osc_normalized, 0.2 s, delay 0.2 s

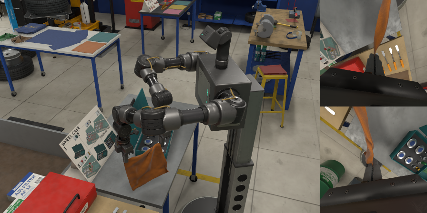R 368 72 1099, 0 0 -100, 44 -90 0, 2. L 568 169 1100, 0 0 -100, -44 90 0, 2. Base. Camera 530 1337 2168, -10 -83 -54, -99 13 -2

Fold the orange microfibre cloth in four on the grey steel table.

[-0.002, -0.001, -0.023, 0.000, 0.000, 0.000, 0.95, 0.001, 0.000, -0.023, -0.006, -0.007, 0.006, 0.95, 0.000, 0.000, 0.000]
